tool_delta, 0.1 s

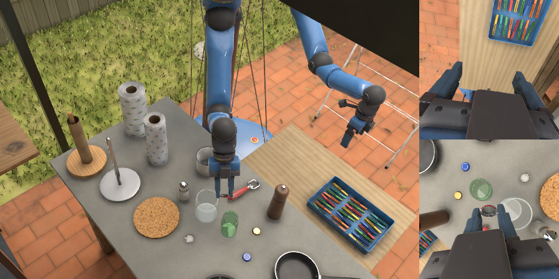R 87 1028 635, 5 90 -44, -100 3 -6, 31. L 599 1081 930, 0 100 0, -75 0 -66, 94. Base. Camera 1182, 3 77 64, 100 -4 0

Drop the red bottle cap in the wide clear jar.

R485533503499507496469 L500500500 B500500500
